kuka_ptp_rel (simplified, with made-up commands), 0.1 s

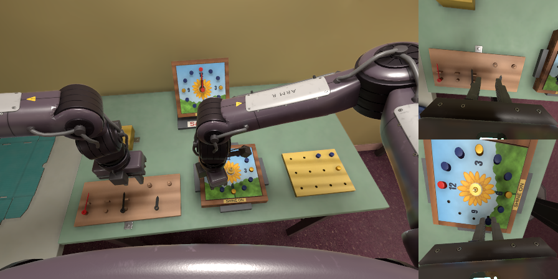R joints 90 13 -113 103 -68 -6 72, 376 -9 56, 0 0 -100, -95 -31 0, 13. L joints 103 57 -119 128 -71 -6 -16, 353 217 111, 0 -1 -100, 10 -99 1, 32. Torso joints 759. Base. Head 0 56. Camera 127 2 657, 56 0 -83, 0 -100 0

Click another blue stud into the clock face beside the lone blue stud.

R: PTP_REL {A1 0.05, A2 0.16, A3 -0.03, A4 -0.05, A5 0.03, A6 0.06, A7 -0.21}
R: GRIP(0.0)
